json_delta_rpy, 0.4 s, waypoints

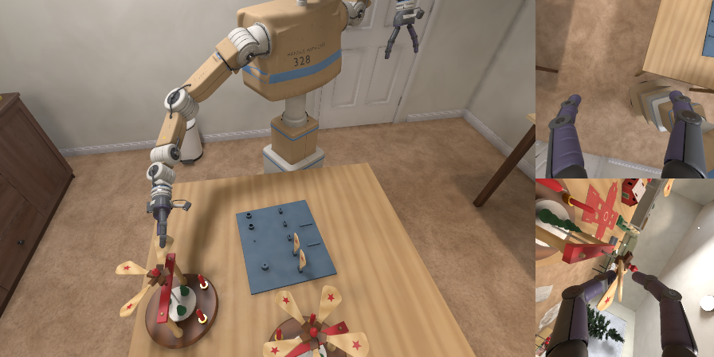R 370 -814 255, 88 -42 -21, 34 25 91, 22, tips 0 -20 146, 0 18 146. L 290 300 459, 33 -11 -94, -23 -97 3, 126, tips 0 75 146, 0 -74 147. Base. Camera 882 -809 920, -57 40 -71, 61 80 -3

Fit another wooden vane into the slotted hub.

{"right": {"position": {"x": -7.2, "y": 3.0, "z": 1.5}, "grip": 0.16, "thumb": {"thumb_x": 0.0, "thumb_y": 1.8, "thumb_z": 0.0}, "index": {"index_x": 0.0, "index_y": -1.4, "index_z": 0.0}}, "left": {"position": {"x": 0.3, "y": -0.1, "z": 0.0}}, "base": {"forward": 0.1, "left": 0.1, "turn_left": 0.0}}
